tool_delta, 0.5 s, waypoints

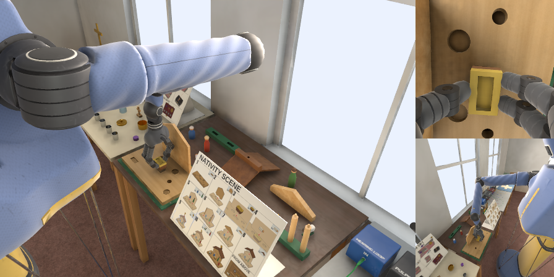R -217 970 1143, 1 100 -1, -78 0 -63, 31, tips 0 -27 176, 15 27 178, -15 26 178. Base. Camera 1048, 0 60 80, 100 1 0

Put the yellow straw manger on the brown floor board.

R498499512500500500485t500512496i500491497m500490497 B500500500
